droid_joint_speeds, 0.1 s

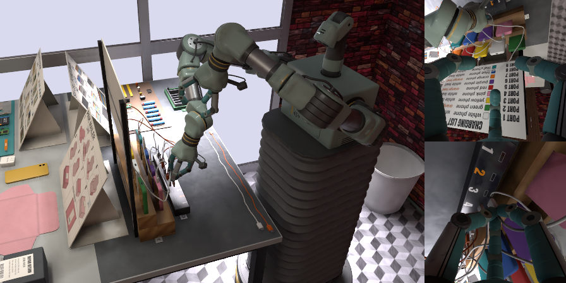R joints 109 23 -126 107 94 -70 122, 552 -131 108, 37 -7 -93, 90 -23 37, 1, tips 0 -5 146, 9 5 148, -8 4 148. L joints 123 16 -84 76 -103 108 122, 528 -7 460, 24 -28 -93, 2 96 -29, 61, tips 0 39 141, 33 -19 141, -33 -19 141. Torso joints 371. Base. Camera 1034 944 1116, -41 -70 -59, -87 49 3

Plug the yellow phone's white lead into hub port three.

[-0.10, -0.03, 0.01, -0.04, -0.08, 0.00, 0.05, 1.00, 0.000, 0.000, 0.000, 0.000, 0.000, 0.000, 0.000, 0.000, 0.000, 0.00, 0.01, 0.00, 0.00, 0.00, 0.00, 0.00, 0.57, 0.000, 0.000, 0.000, 0.000, 0.000, 0.000, 0.000, 0.000, 0.000, 0.000, 0.000, 0.000, 0.00]
